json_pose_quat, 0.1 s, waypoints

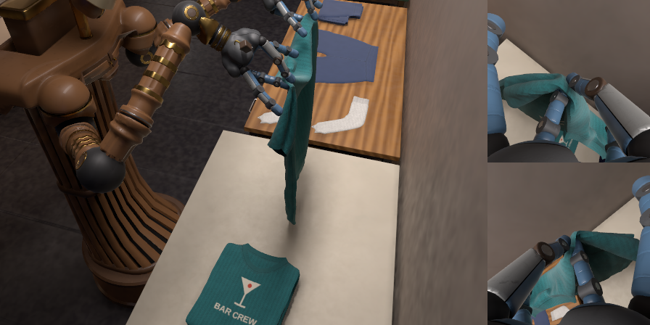R 746 -182 1519, 86 7 -50, -50 5 -86, 0, tips 0 -8 182, 116 0 177, 7 6 182, -116 0 177. L 751 165 1521, 87 -9 -49, 50 4 87, 0, tips 0 8 181, 116 0 177, 1 -8 183, -116 0 177. Base. Camera 888 -1068 2131, -19 67 -72, 96 28 0
{"right": {"position": [0.746, -0.182, 1.519], "rotation": [0.382, -0.610, 0.614, -0.324], "gripper": 0.000, "thumb": [0.000, -0.008, 0.182], "index": [0.116, 0.000, 0.177], "middle": [0.007, 0.006, 0.182], "ring": [-0.116, 0.000, 0.177]}, "left": {"position": [0.751, 0.165, 1.521], "rotation": [0.388, 0.614, 0.608, 0.321], "gripper": 0.000, "thumb": [0.000, 0.008, 0.181], "index": [0.116, 0.000, 0.177], "middle": [0.001, -0.008, 0.183], "ring": [-0.116, 0.000, 0.177]}, "base": [0.000, 0.000, 0.000]}

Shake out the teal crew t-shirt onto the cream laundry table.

{"right": {"position": [0.746, -0.182, 1.520], "rotation": [0.379, -0.608, 0.618, -0.325], "thumb": [0.000, 0.025, 0.159], "index": [0.116, 0.000, 0.176], "middle": [0.000, -0.039, 0.150], "ring": [-0.117, 0.000, 0.176]}, "left": {"position": [0.751, 0.165, 1.519], "rotation": [0.387, 0.613, 0.610, 0.319], "thumb": [0.000, -0.023, 0.160], "index": [0.116, 0.000, 0.176], "middle": [0.000, 0.037, 0.150]}}
